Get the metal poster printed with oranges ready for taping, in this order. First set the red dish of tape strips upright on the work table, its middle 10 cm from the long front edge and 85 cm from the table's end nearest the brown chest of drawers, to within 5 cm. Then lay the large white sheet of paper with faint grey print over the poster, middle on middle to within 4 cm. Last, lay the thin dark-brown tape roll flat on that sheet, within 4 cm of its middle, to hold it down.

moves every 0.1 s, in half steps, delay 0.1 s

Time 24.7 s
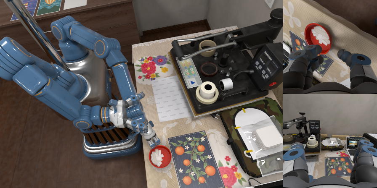C557 R475667337600507506506499400115t500428616i515570617m485570617e391594349 L477742340525590465448543574042t500533616i515469617m485469617e440656426

L507484598506498504500i500493500e525440564
L509494598506498504500e519450562
L509502600506498506500e519462560
L509508600506496506500e517470560
L509508598508496504500
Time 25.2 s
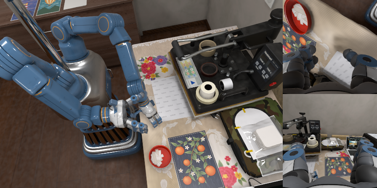C557 R475667337600507506506499400115t500428616i515570617m485570617e390594349 L479740365522593469445538575059t500542616i515460617m485460617e445644440

L507508596508498504500
L507508598506498504500
L509508600506498506500
L509508598506498506500e505486562
L507510596506496504500
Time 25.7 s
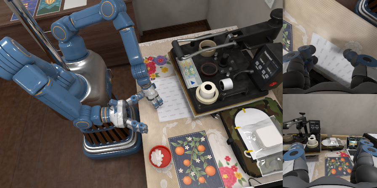C557 R475667337600507506506499400115t500428616i515570617m485570617e390594349 L482742396518595476441530575060t500542616i515460617m485459617e448637461

L507508596506496504500
L507508596506498504500
L507512594506498504500
L507516586504498504500
L507518580504498504500e497502550
